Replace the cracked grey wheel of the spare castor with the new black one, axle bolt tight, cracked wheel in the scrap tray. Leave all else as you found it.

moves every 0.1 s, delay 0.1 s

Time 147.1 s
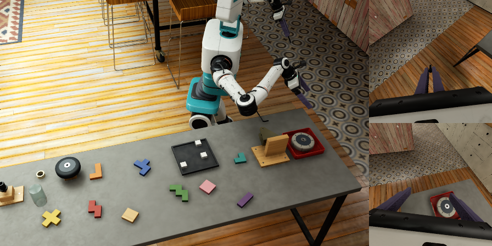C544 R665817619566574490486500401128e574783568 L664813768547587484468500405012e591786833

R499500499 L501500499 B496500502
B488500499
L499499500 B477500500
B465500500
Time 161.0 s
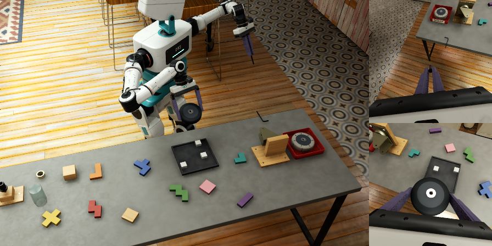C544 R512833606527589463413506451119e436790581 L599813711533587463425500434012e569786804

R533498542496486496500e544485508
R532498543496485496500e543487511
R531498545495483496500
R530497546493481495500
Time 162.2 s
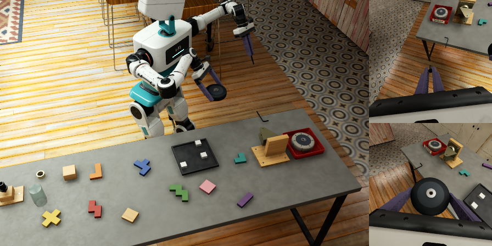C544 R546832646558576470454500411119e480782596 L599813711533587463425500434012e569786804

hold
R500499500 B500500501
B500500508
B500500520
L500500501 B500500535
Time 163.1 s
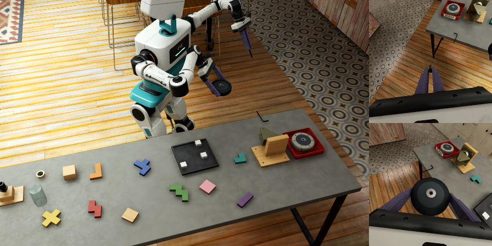C544 R557832661562576480469500405119e503782602 L598813735539587469438500422012e548786824

R500498500500500500500 B500500572
L499500501 B500500571
B500500566
L500499500 B500500559
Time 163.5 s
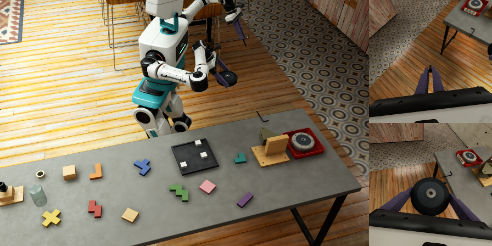C544 R566832680565576492489500401119e521782610 L591813761544587477454500411012e529786836

L500499499 B500500549
B500500537
R499499499 L500500499 B500500523
B501500509
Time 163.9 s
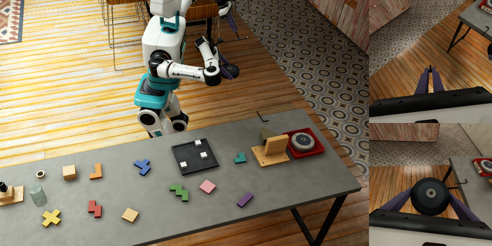C544 R569832697565576503504500400119e537782621 L582813780547587484468500405012e509786845

R499499498 L501500498 B506500501
B516500499
B527500500
B538500500
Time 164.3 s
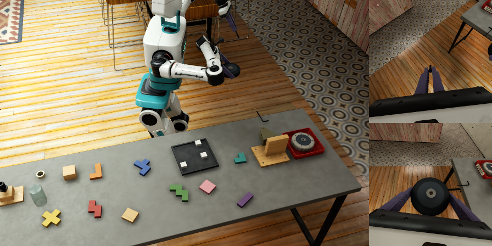C544 R573832697566575504506500400119e544782620 L586813781548587485470500405012e514786845

B547500500
R501499500 B555500500
B560500500
B563500500
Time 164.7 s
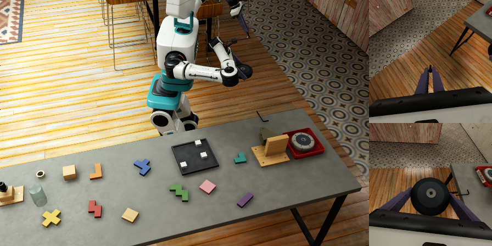C544 R592832695565576504506500400119e561782618 L604813778547587485469500405012e530786843

B565500500
B564500499
B561500499
B556500500
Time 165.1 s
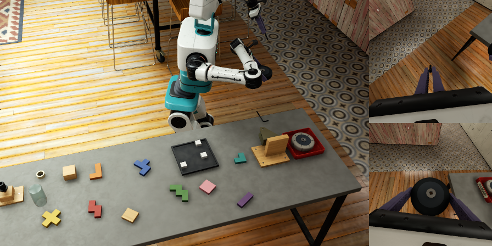C544 R624832691565576504506500400119e595782613 L636813774547587485469500405012e566786838

B550500500
B542500500
B532500500
B521500500
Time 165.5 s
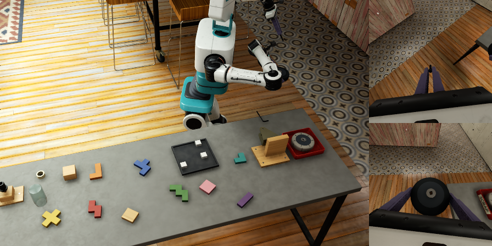C544 R643832688565576504506500400119e611782611 L656813771547587485469500405012e581786836

B510500500
B502500496
B499500488
B499500478
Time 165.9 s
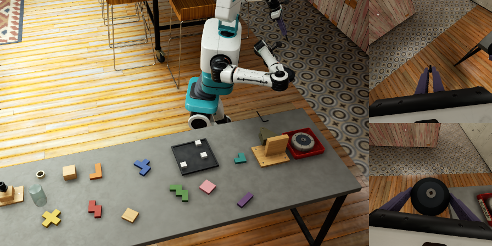C544 R649832687565576503505500400119e617782610 L661813770547587484469500405012e588786835

R500499499 B500500467
B501500458
L500500499 B501500449
B501500441
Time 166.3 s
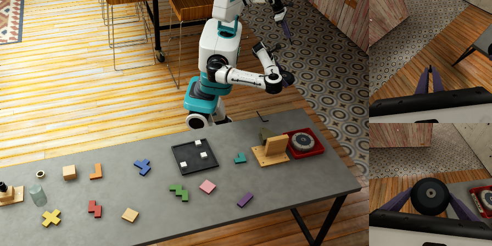C544 R646832675565576496494500400119e603782601 L668813756545587479458500409012e605786827

R499499499 B500500435
L500499499 B500500430
B500500425
B500500423
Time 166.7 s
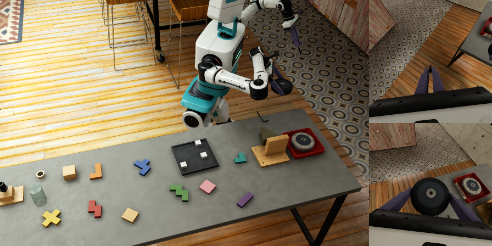C544 R638832654563576483473500404119e580782590 L676813729540587470440500420012e630786811

R500499500500501500500 B500500422
B500500423
B500500425
B500500428
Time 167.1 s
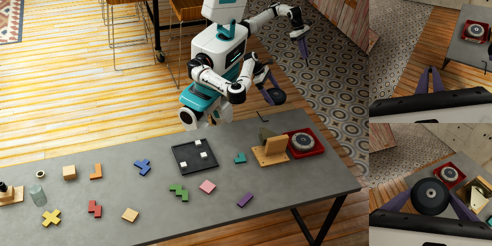C544 R625832635558576469453500412119e559782585 L679813700533587463425500434012e648786793

B500500432
B500500439
B500500446
R500498501 L500500501 B500500455
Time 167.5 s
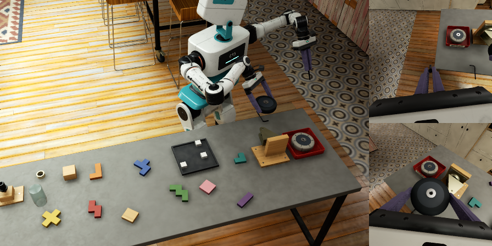C544 R609832619550576458436500423119e534782585 L675813672524587457413500451012e665786769

B500500464
L500500501 B500500474
B500500484
R501499501 L500500502
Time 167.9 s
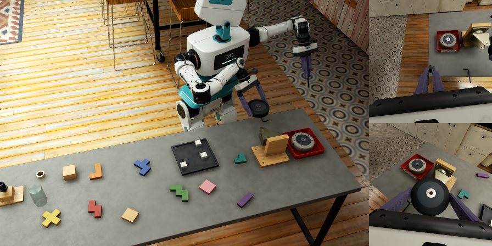C544 R598832612545576452427500432119e519782587 L670813656519587454408500462012e672786753

hold
hold
hold
R500500500
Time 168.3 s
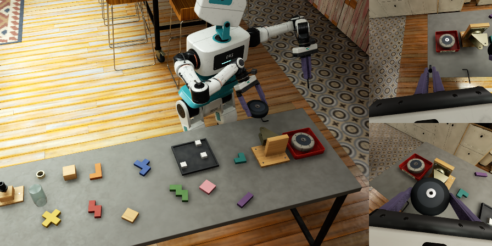C544 R598832612544576452427500432119e520782587 L670813656519587454407500462012e672786754

R500509501
R501519502
R503530502500499499500
R503536503
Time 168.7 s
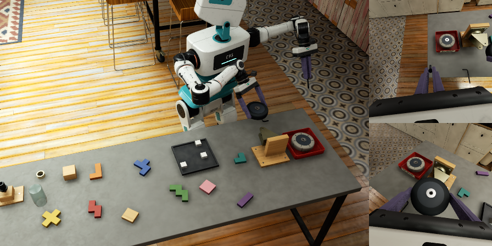C544 R599838612545576452427500432119e521787586 L670813656519587454407500462012e672786754

R502534502500499500500
R501527502
R500518501500499500500
R500511501
